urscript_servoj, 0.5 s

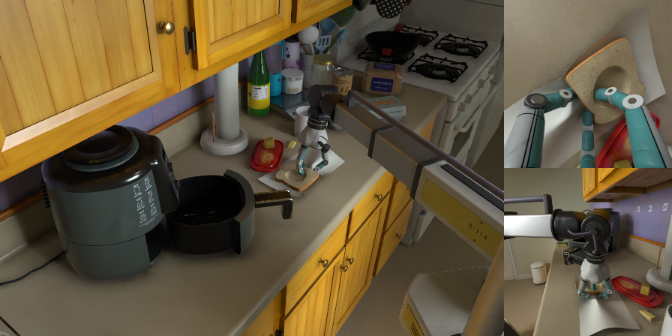R joints -18 149 153 13 -95 -50, 719 272 17, -16 19 -97, 38 92 12, 32, tips 0 -25 146, 18 10 146, -23 13 146. Torso joints 690. Camera -451 610 881, 81 -11 -58, -14 -99 0
servoj([-0.3075, 0.149, 0.153, 0.2346, -1.6622, -0.8714])
rq_move(198)
set_thumb([0.000, -0.025, 0.146])
set_index([0.018, 0.010, 0.146])
set_middle([-0.023, 0.013, 0.146])
set_torso([0.690])

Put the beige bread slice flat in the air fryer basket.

servoj([-0.3069, 0.149, 0.153, 0.2397, -1.6591, -0.8727])
rq_move(195)
set_thumb([0.000, -0.024, 0.146])
set_middle([-0.024, 0.013, 0.146])
set_torso([0.696])
